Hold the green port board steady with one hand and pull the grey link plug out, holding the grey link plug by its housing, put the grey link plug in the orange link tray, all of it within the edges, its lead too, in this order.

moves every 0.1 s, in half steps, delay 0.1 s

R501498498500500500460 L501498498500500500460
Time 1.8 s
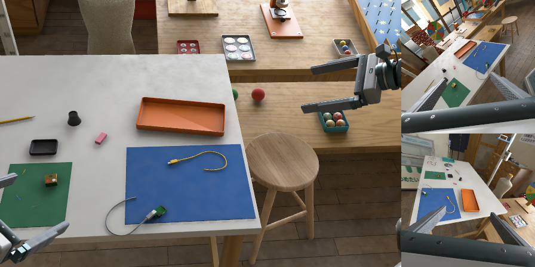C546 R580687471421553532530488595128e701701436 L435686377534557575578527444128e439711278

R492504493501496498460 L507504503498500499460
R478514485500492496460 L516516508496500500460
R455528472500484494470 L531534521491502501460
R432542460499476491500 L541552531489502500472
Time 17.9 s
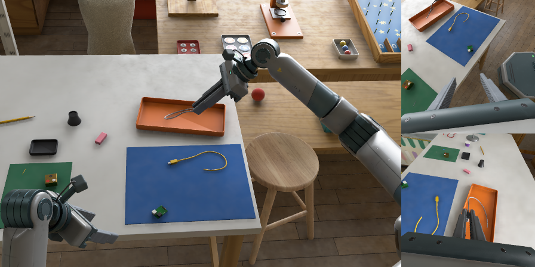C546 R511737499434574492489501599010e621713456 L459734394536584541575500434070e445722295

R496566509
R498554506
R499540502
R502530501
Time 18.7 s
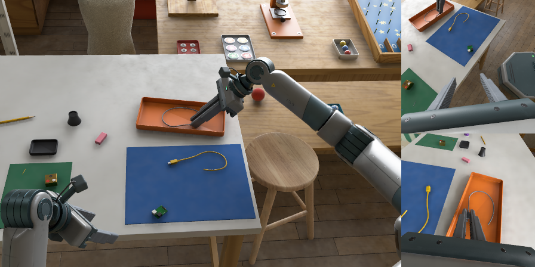C546 R510751501433574493489501599010e620720453 L459734394536584541575500434070e445722295

R501498498500500500512
hold
hold
hold
R503494499
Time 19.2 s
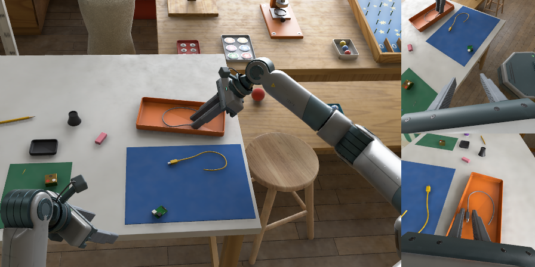C546 R510751501434574492489501599022e620720453 L459734394536584541575500434070e445722295

R503480499
R503462499
R507434498
R515412500500500500540
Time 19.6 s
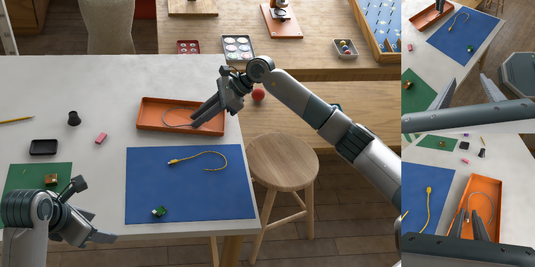C546 R510749501433574492489501599022e620719453 L459734394536584540575500434070e445722295

R533396502500500500540
R550390505500500500540
R558398506500500500525
R554408504
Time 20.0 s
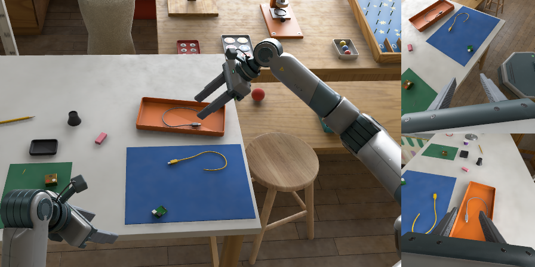C546 R515733501434574493490500599063e623712456 L459734394536584541575500434070e445722295

R544430502
R530448501
R519472501
hold
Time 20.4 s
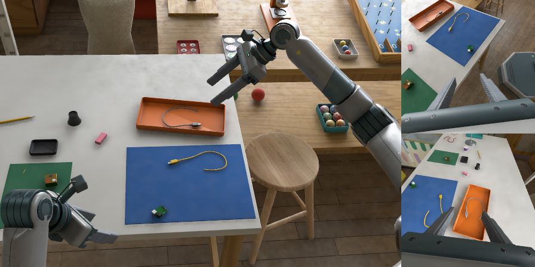C546 R522720502433574493490500599080e628706459 L459733394536584541575500434070e445722295

R503494497
hold
hold
hold
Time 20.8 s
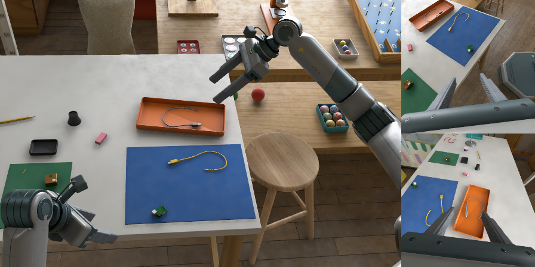C546 R523719502434574493490501599080e628705459 L459734394536584540575500434070e445722296

hold
hold
hold
hold
